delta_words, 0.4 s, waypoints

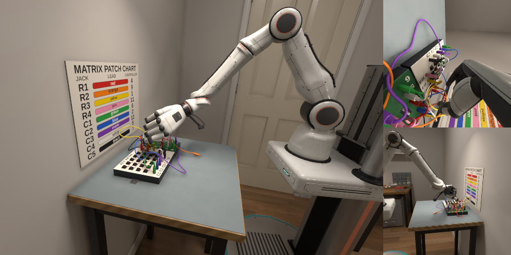R -166 317 699, -81 57 16, -19 1 -98, 33, tips 22 25 176, 22 97 170, 9 62 103, -14 58 92, -31 56 83. Base. Camera 413, 3 34 94, 100 -9 0

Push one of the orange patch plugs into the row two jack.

R right 7 up 4 away 5 tipaway 2 cw 2 tipright 16 open 13t500495501i499517508m500500502r500499503l501500502 B500500500
